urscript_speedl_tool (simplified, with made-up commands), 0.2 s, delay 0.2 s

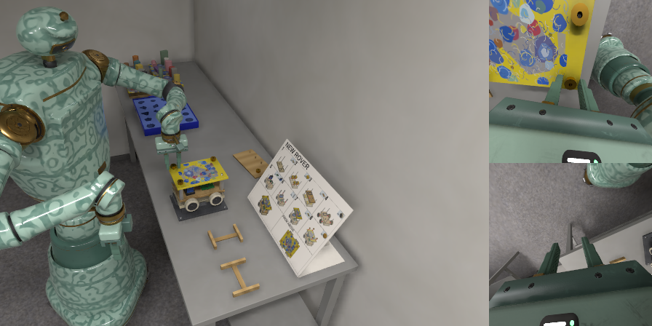R -294 786 646, 1 100 0, -14 0 99, 42. L -221 832 1088, 0 100 0, -95 0 -30, 30. Base. Camera 1008, 4 59 80, 100 -6 0

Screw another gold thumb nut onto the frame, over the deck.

right: speedl(in_tool([0.000, 0.000, 0.000, 0.00, 0.00, 0.00]), a=5)
right: rq_move(157)
left: speedl(in_tool([0.003, -0.003, 0.002, -0.03, -0.02, -2.04]), a=5)
left: rq_move(185)
set_base([0.000, 0.000, 0.00])
